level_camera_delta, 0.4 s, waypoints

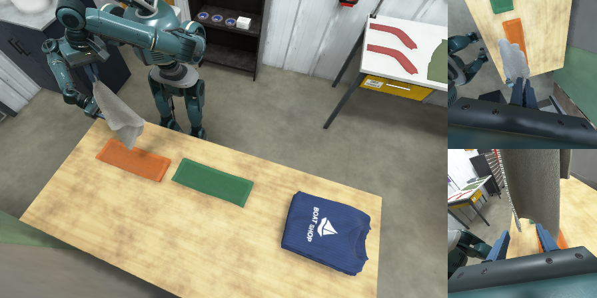R -540 846 641, 89 38 -25, -27 1 -96, 55. L -446 525 554, -25 97 -6, -70 -22 -68, 3. Base. Camera 1936, -2 88 47, 100 3 0

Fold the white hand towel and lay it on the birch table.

R509505497499499497497 L500500500500500500497 B500500500
